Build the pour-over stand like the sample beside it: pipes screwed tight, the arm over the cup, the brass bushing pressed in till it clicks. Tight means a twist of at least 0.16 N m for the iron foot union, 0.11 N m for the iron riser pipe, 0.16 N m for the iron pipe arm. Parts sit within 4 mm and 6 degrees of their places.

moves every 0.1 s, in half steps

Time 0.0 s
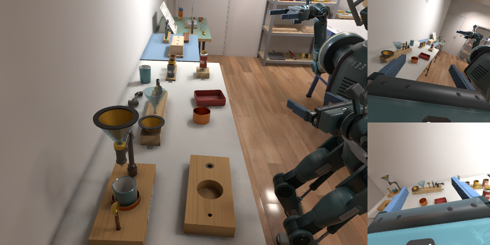C532 R608555579401507486486505599110e689621598 L588580415470507595595494531110e644640367

hold
Re490504500
Re473510502
Re463512502
Re459512501
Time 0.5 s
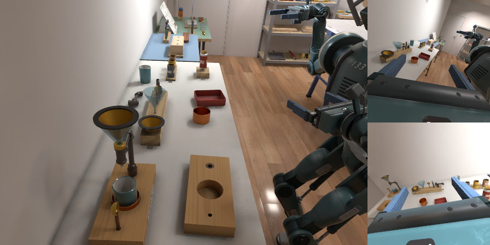C532 R608555579401507486486504599110e684622598 L588580415470507595595494531110e644640367

Re457512501
Re456510499
Re464508500
hold
hold
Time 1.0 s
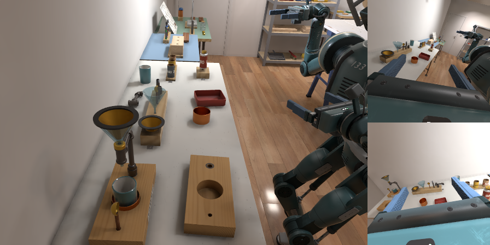C532 R608555579401507486486505599110e675625598 L588580415470507595595494531110e644640367

hold
hold
Re486502498
Re468506497
Re456506497
Re452506496
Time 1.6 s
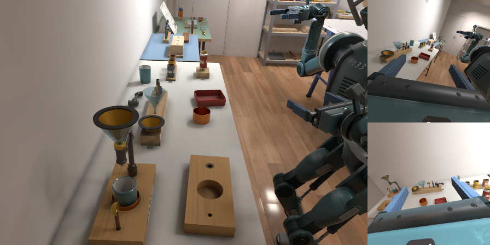C532 R608555579401507486486505599110e670625598 L588580415470507595595494531110e644640367

Re452504496
Re452502494
Re450500494
R490504498500500498494e464500494
R464518494503500492500e492504497
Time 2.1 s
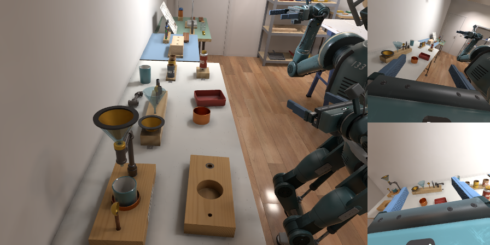C532 R607555579401508486486505599109e657626596 L588580415470507595595494531110e644640367

R439532490504498487500e511506498
R417542486505496483500
R405548484505496481500
R402552482505498481500
R402552480505498481500
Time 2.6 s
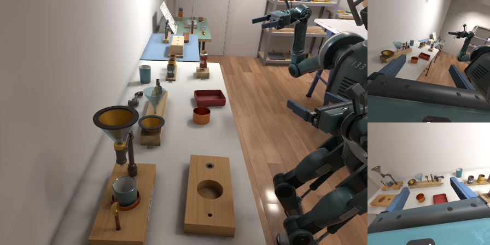C532 R585567575404524484484502599104e660624598 L588580415470507595595494531110e644640367

R404554478506496479500
R407558476506496479500
R412562471508496479500e477454518
R418566466508496477500e460464510
R426572457506494477500e446482495
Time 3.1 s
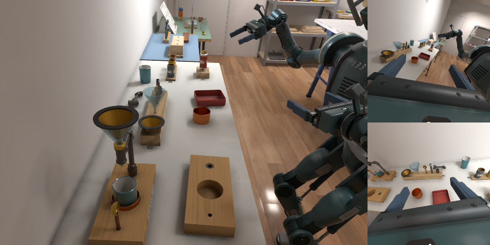C532 R563581569411542484482500598104e655613602 L588580415470507595595494531110e644640367

R438578449506494477500e438504482
R455584442506496479500
R468588436506496479500
R477588433506496479500
R478590436506496479500
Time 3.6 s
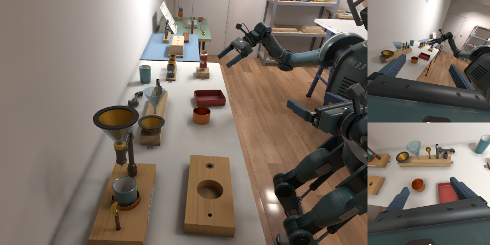C532 R549606552424563483477498597104e640617596 L588580415470507595595494531110e644640367

R478592438506494479500
R474590439504494478500
R469592440503494480500
R469590442505496481500
R467590444506496479500
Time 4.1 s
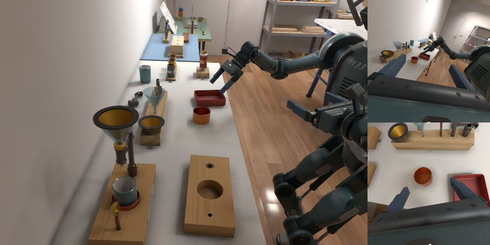C532 R541631536439577483472499596104e629624584 L588580415470507595595494531110e644640367

R466584450505494481500
R472570461503496484500
R480546474502498490500
R490522486
hold
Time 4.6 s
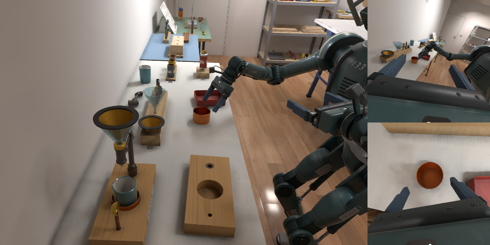C532 R535647527450585484469500595104e621627574 L588580415470507595595494531110e644640367

R500500500500500500500
hold
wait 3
R484510499
R468522497
R464528494
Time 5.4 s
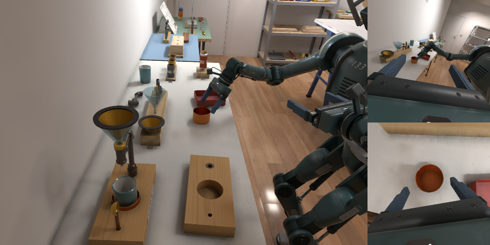C532 R532650526450585483469500595104e620627572 L588580415470507595595494531110e644640367

R470528495
R480524497
R488518498500500500460
R494510497500500500460
R498504498500500500460
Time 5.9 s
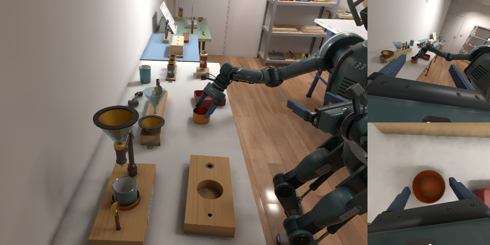C532 R527655525450585484469500595094e618628569 L588580415470507595595494531110e644640367

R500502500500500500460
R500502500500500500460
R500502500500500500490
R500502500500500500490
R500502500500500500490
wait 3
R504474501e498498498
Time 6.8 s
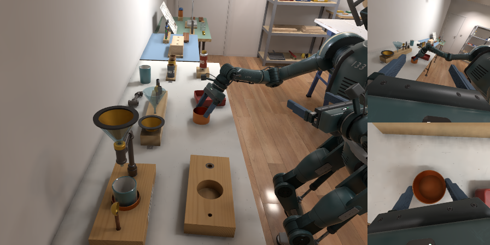C532 R527655525450585484469500595080e618628569 L588580415470507595595494531110e644640367

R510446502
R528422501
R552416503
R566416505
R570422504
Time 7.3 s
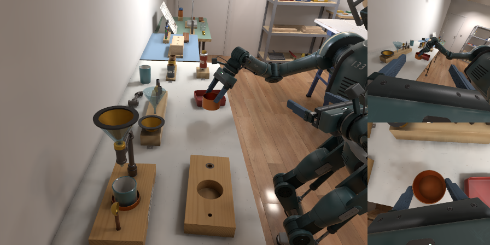C532 R538635526449585484469500595080e619624574 L588580415470507595595494531110e644640367

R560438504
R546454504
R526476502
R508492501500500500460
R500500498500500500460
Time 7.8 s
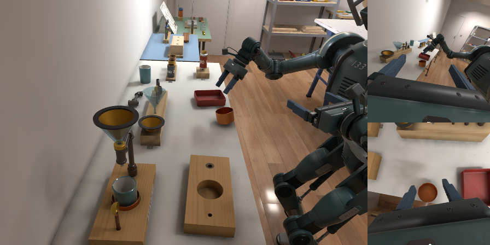C532 R547626526449585484469500595062e620621578 L588580415470507595595494531110e644640367

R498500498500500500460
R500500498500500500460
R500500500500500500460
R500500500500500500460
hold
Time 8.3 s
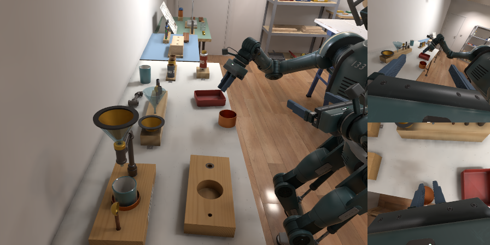C532 R547626526449585484469500595022e620621578 L588580415470507595595494531110e644640367

hold
hold
hold
R510482500500500500540
R522464500500498498540
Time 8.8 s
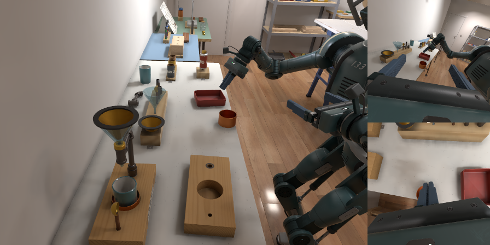C532 R548624526449585483469500595006e620621578 L588580415470507595595494531110e644640367

R543468499500498498540
R561484496501498496540e514490525
R567508497503496496540e529490535
R563530496503496496540e537502533
R552556494501498496540
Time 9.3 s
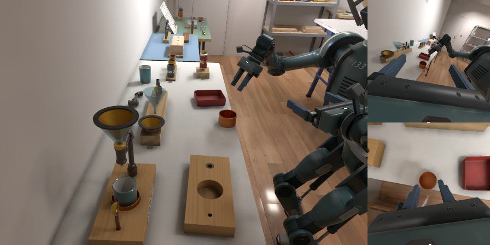C532 R564625525452586483466499594051e625619584 L588580415470507595595494531110e644640367

R536574494501498496540
R512584492501496496540
R492586488501496496539
R484570489
R483548491
